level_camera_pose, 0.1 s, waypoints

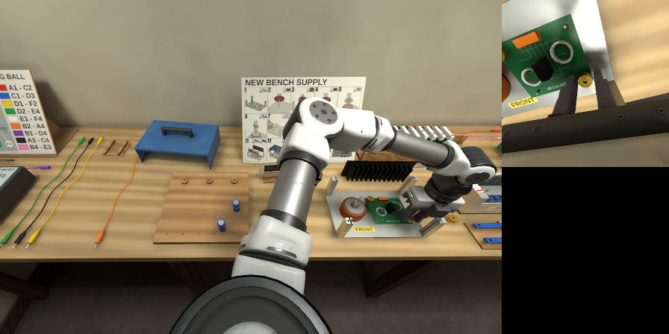R 465 569 314, 0 100 0, 100 0 -9, 26. Base. Head 0 48. Camera 609, 0 74 67, 100 0 0
R616642329500600500600500491026 B500500500 E500500

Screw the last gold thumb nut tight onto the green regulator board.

R616642329500600500582500558026 E499498
